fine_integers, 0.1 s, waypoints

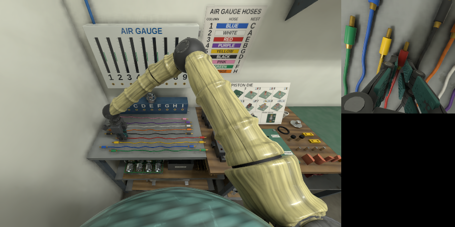R 660 201 880, 0 0 -100, 99 -17 0, 13. Base. Camera 131 -16 1563, 70 -14 -70, -19 -98 0
65981,20061,88012,23977,20233,-30,1335,0,0,0

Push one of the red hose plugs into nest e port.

66063,19839,91188,24106,20133,-41,42,8,0,3
